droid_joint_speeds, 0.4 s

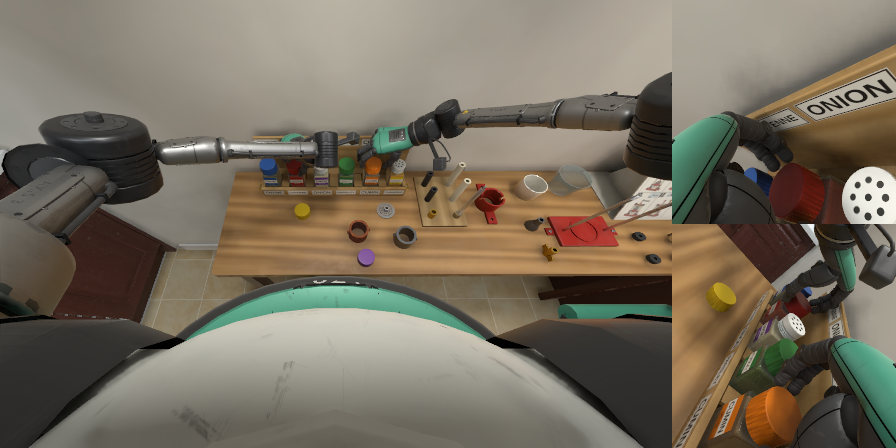R joints 85 36 -124 70 -10 38 65, 520 -114 918, 18 22 -96, -2 98 22, 53, tips 15 12 124, 24 81 125, 6 80 126, -10 41 66, -22 39 60. L joints 69 20 -101 83 24 -95 107, 521 120 920, 9 29 -95, -81 -54 -24, 54, tips 15 -12 124, 23 -81 125, 6 -81 126, -10 -40 66, -21 -39 59. Torso joints 395. Base. Head 0 63. Camera 69 -1 1433, 44 0 -90, 0 -100 0

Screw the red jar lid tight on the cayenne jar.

[-0.02, -0.05, 0.01, -0.11, -0.02, 0.13, -0.05, 0.45, 0.000, 0.000, 0.000, 0.000, 0.000, 0.000, 0.000, 0.000, 0.000, 0.000, 0.000, 0.000, 0.000, 0.000, 0.000, -0.02, -0.05, 0.04, -0.09, 0.03, -0.05, 0.03, 0.44, 0.000, 0.000, 0.000, 0.000, 0.000, 0.000, 0.000, 0.000, 0.000, 0.000, 0.000, 0.000, 0.000, 0.000, 0.000, 0.000, 0.000, 0.000, 0.000, 0.00, 0.00]
